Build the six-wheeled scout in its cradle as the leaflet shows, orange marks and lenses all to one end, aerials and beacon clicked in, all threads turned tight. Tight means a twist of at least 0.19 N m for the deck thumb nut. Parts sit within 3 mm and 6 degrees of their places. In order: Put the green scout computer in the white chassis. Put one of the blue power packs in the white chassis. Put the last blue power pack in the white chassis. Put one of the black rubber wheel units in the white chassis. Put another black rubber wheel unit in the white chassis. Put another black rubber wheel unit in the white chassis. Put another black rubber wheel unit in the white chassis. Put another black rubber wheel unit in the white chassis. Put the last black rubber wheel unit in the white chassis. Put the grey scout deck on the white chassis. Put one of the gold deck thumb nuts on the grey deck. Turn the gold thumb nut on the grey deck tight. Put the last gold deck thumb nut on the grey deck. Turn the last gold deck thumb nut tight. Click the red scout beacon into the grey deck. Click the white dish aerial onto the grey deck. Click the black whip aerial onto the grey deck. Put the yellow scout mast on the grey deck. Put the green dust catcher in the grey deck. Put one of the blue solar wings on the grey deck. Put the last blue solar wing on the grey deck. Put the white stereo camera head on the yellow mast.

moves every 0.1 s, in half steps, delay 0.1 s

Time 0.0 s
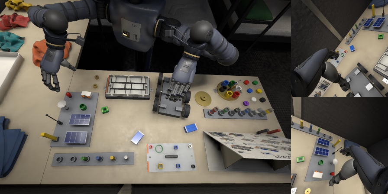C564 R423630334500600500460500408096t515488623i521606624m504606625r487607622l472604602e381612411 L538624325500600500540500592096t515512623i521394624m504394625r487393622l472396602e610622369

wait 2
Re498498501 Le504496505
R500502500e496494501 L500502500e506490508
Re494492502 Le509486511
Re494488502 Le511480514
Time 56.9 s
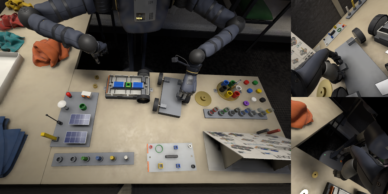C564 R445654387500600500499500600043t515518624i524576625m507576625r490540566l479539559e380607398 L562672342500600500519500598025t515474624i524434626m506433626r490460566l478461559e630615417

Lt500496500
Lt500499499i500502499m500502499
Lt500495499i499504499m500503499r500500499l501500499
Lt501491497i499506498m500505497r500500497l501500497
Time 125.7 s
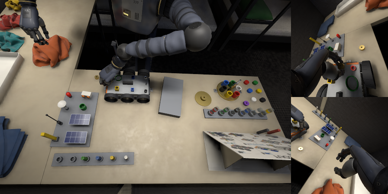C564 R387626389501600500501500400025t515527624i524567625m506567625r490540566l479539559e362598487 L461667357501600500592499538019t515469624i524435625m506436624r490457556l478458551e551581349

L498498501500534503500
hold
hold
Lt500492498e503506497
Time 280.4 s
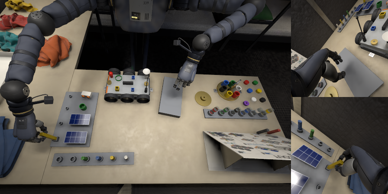C564 R401657280500600500500500400001t515535623i516559625m506544568r490540560l479540554e398601384 L555654348499600500542500591033t515477624i524430625m506430625r490460566l479461560e631587414

R500476500
R500480503m500500497r500501497l500500498
hold
R500498500
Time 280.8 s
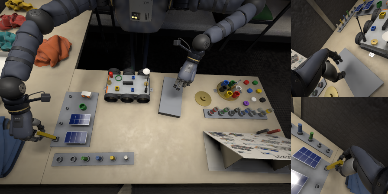C564 R401653280500600500500500400001t515535623i516559625m507544565r490541557l479540552e397600384 L555654348499600500542500591033t515477624i524430625m506430625r490460566l479461560e631587414

Rm500501498r499501499l500501499
hold
R508490507
R521470519
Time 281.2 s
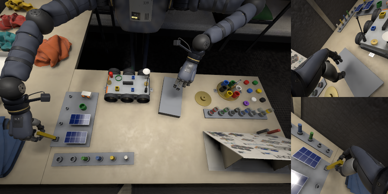C564 R402653280501600500501500400002t515535623i516559625m507545563r490542556l478541551e397599384 L555654348499600500542500591033t515477624i524430625m506430625r490460566l479461560e631587414

R541456541
R565454566
R582460580498500501500e455454549
R590466587e464460544
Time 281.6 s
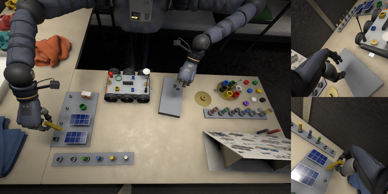C564 R415644293500600498500498400002t515535623i516559625m507545563r490542556l478541551e388591393 L555654348499600500542500591033t515477624i524430625m506430625r490460566l479461560e631587414

R594472589
R594476589502502499500
R593480587500502500500
R594482589
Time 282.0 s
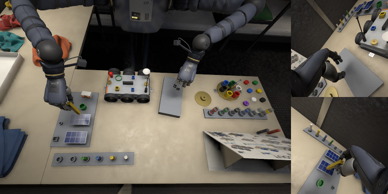C564 R435638312499600497499497400002t515535623i516559625m507545563r490542556l478541551e383586400 L555654348499600500542500591033t515477624i524430625m506430625r490460566l479461560e631587414

R594484589e507476499
R596488587e515472490
R596494587500500500500e523476481
R592498585
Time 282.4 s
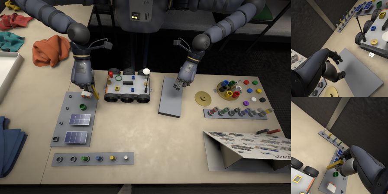C564 R453636329499600497499497400002t515535623i516559625m507545563r490542556l478541551e385583399 L555654348499600500542500591033t515477624i524430625m506430625r490460566l479461560e631587414

R580502574
R564508561
R546514545
R527518524500502500500
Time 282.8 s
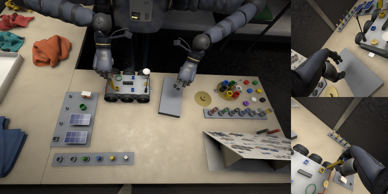C564 R470637344499600496499496400002t515535623i516559625m507545563r490542556l478541551e391579393 L555654348499600500542500591033t515477624i524430625m506430625r490460566l479461560e631587414

R512514511
hold
hold
hold
R500500500
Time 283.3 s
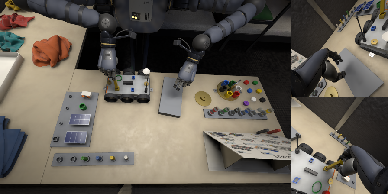C564 R472639346499600496498496400002t515535623i516559625m507545563r490542556l478541551e394579391 L555654348499600500542500591033t515477624i524430625m506430625r490460566l479461560e631587414

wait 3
R500506500
R500512500502502499500
R500514500e503500497
R500514500
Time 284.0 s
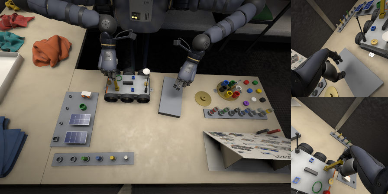C564 R472641346499600497497497400002t515535623i516559625m507545563r490542556l478541551e394580390 L555654348499600500542500591033t515477624i524430625m506430625r490460566l479461560e631587414

R501514502
R501514502
R500512500
R500514500
